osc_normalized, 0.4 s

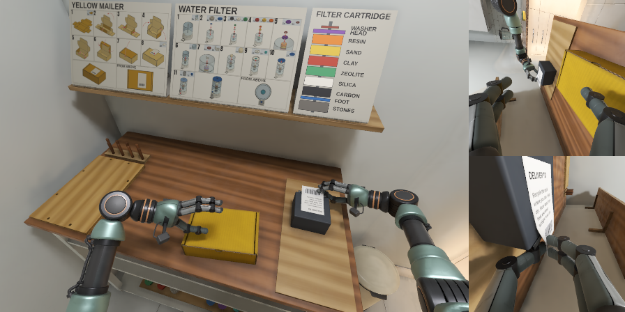R 634 -326 954, 50 80 -32, 11 31 94, 0, tips 0 -7 145, 12 6 146, -12 7 146. L 459 69 1045, 9 -93 -37, -4 37 -93, 109, tips 0 64 145, 12 -63 147, -12 -63 147. Base. Head 0 41. Camera 140 -1 1562, 75 0 -66, 0 -100 0

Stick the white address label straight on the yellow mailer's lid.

[-0.069, 0.018, 0.212, -0.113, -0.360, 0.007, 1.00, 0.000, 0.007, -0.002, 0.000, -0.016, -0.004, 0.000, -0.008, -0.006, -0.004, -0.001, 0.000, 0.007, -0.001, 0.000, -0.73, 0.000, 0.000, 0.000, 0.000, 0.000, 0.000, 0.000, 0.000, 0.000, 0.000, 0.000, 0.000, 0.000, 0.000]
